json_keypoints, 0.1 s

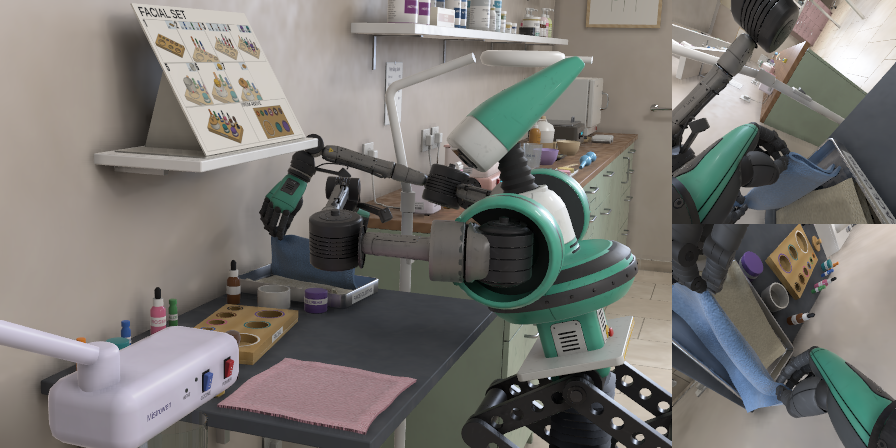R 726 -265 906, 33 -29 -90, 10 96 -27, 0, tips 17 47 121, 21 63 124, 4 59 125, -13 56 121, -27 58 109. L 535 -217 901, 33 -28 -90, 10 96 -26, 0, tips 15 -58 119, 22 -70 125, 4 -69 124, -12 -67 122, -28 -69 109. Base. Camera -189 1764 1343, 35 -92 -18, -93 -36 2
{"right": {"points": [685.9, -230.7, 1013.4, 724.8, -274.7, 908.2, 726.8, -255.5, 902.9], "thumb": [16.9, 47.4, 120.9], "index": [20.9, 62.8, 124.5], "middle": [3.9, 58.6, 125.1], "ring": [-12.8, 56.3, 121.3], "little": [-27.3, 58.3, 108.7]}, "left": {"points": [495.4, -184.0, 1008.7, 536.5, -207.7, 898.0, 534.5, -226.9, 903.2], "thumb": [15.2, -57.7, 119.2], "index": [21.8, -70.2, 125.1], "middle": [3.8, -68.7, 124.2], "ring": [-12.2, -66.8, 121.6], "little": [-27.8, -69.0, 109.0]}, "base": [0.0, 0.0, 0.000]}

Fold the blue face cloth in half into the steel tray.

{"right": {"points": [686.7, -223.8, 1005.7, 725.8, -266.2, 900.0, 727.9, -247.0, 895.0], "thumb": [18.8, 68.1, 109.8], "index": [19.9, 49.5, 120.2], "middle": [4.1, 50.3, 121.4], "ring": [-12.8, 57.1, 121.3], "little": [-27.4, 58.2, 108.8]}, "left": {"points": [496.3, -177.2, 1001.2, 537.3, -199.6, 890.2, 535.2, -218.8, 895.1], "thumb": [18.4, -74.0, 109.2], "index": [20.7, -54.3, 120.3], "middle": [4.0, -63.8, 122.4], "ring": [-12.1, -66.8, 121.6]}}
